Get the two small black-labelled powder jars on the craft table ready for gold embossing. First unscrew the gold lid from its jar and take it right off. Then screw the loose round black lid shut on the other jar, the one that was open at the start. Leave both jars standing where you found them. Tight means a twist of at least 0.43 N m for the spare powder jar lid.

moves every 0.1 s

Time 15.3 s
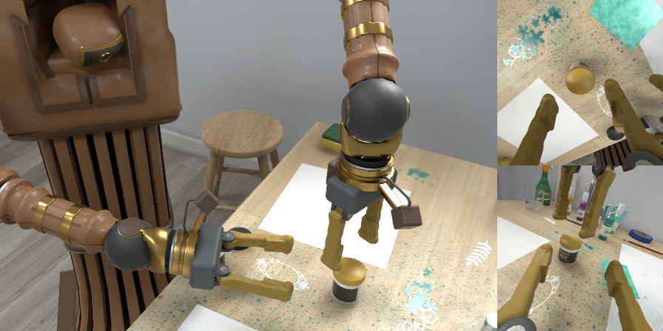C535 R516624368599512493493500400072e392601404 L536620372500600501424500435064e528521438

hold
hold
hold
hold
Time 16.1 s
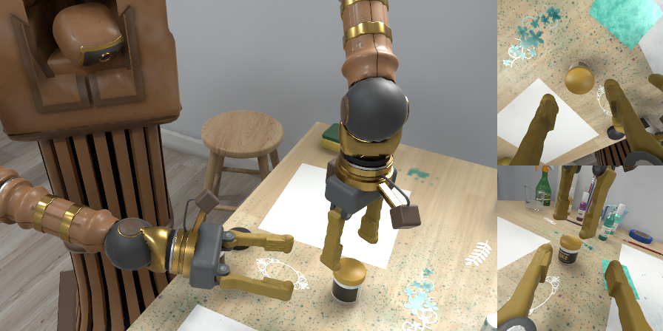C535 R516623368599512493493500400072e392601404 L536620372500600500424500435064e528521438

hold
L500499503
hold
hold
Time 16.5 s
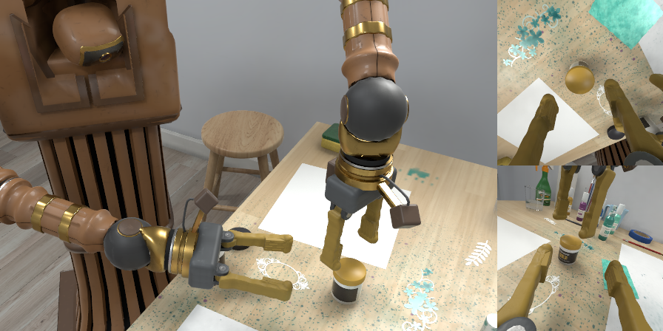C535 R515623368599512493493500400072e392601404 L536620372500600501424500435064e528521438

L501503501
L502508500499500499500
L502517499
L502523499
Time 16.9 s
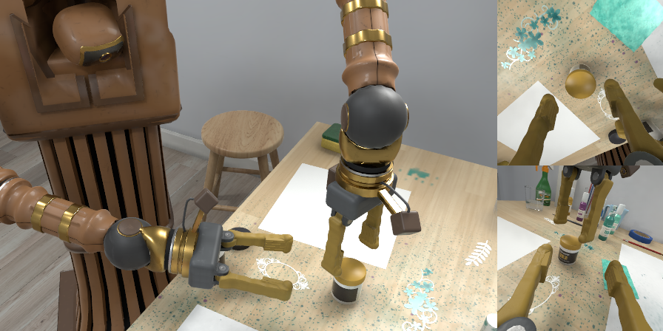C535 R515623368599512493493500400072e392601404 L537623372500600500424500435064e528522438

L502522500
L501516501
L500510502
L499505502500500500460
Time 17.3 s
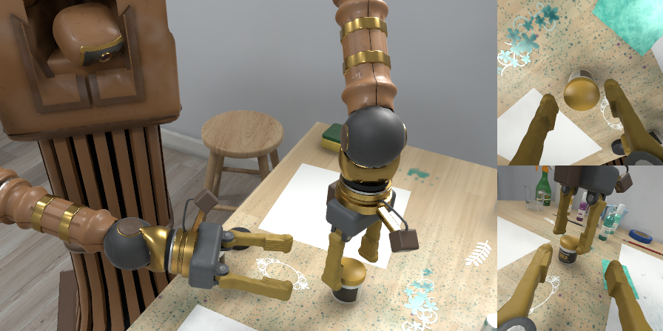C535 R515623368599512493493500400072e392601404 L537628371500600500424500435064e528527436

L499502502500500500460
L499500502500500500460
L499499502500500499460
L500499502500500499490
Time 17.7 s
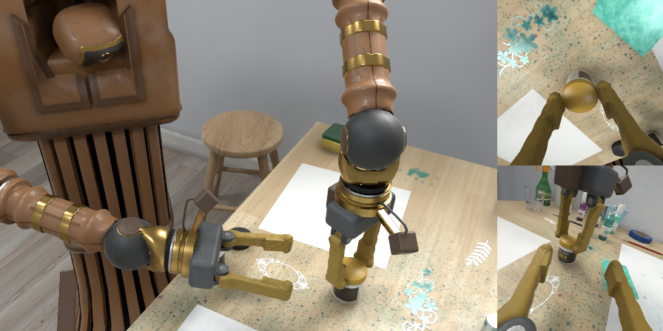C535 R515623368599512493493500400072e392601404 L537629371500600500424500435045e528527435

L500499502500500499490
L500499502500500500490
hold
hold
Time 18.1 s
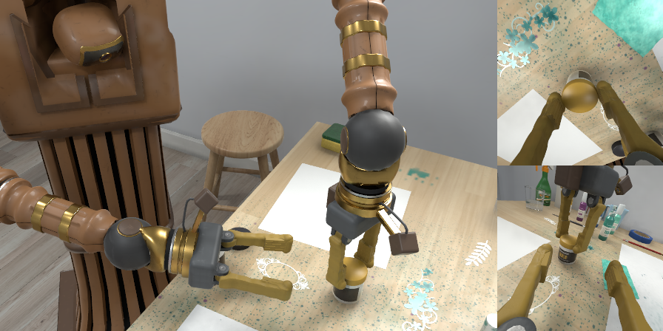C535 R515623368599512493493500400072e392601404 L537629371500600500424500435045e528527435

hold
L499499503
hold
hold
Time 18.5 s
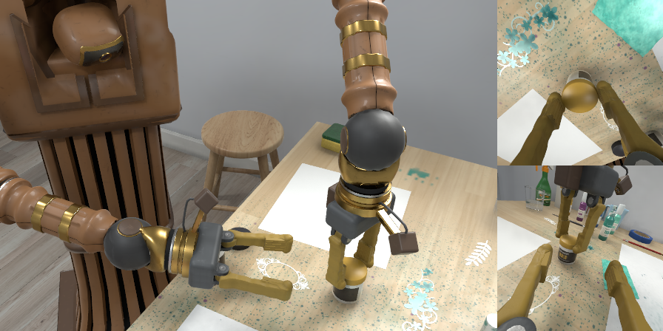C535 R515623368599512493493500400072e392601404 L537629371500600500424500435045e528527435

hold
R499497502 L499494502
R500497501 L496488501
L487478499
